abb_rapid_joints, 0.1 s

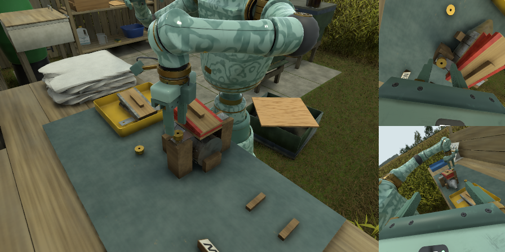R joints 55 36 -22 124 -96 77 -33, 401 -57 1237, 5 98 -21, 99 -8 -13, 110. L joints 103 63 -91 76 -127 117 -83, 515 473 1059, 1 0 -100, -83 -55 -1, 42. Torso joints 341. Base. Camera 683 891 1397, -35 -71 -61, -90 44 0
T_ROB_R: MoveAbsJ [54.8,36.1,-21.7,123.6,-96.1,77.1,-32.5], vmax, fine, tool0;
T_ROB_R: g_MoveTo 110.0;
T_ROB_L: MoveAbsJ [103.3,63.4,-90.9,76.0,-127.3,116.6,-82.9], vmax, fine, tool0;
T_ROB_L: g_MoveTo 42.3;
Set_torso [340.8];
Set_base [0.0,0.0,0.0];

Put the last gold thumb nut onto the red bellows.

T_ROB_R: MoveAbsJ [54.9,36.1,-21.7,123.6,-96.2,77.1,-32.6], vmax, fine, tool0;
T_ROB_L: MoveAbsJ [102.7,60.3,-89.3,74.5,-128.6,118.2,-69.6], vmax, fine, tool0;
Set_base [-0.1,0.0,0.0];
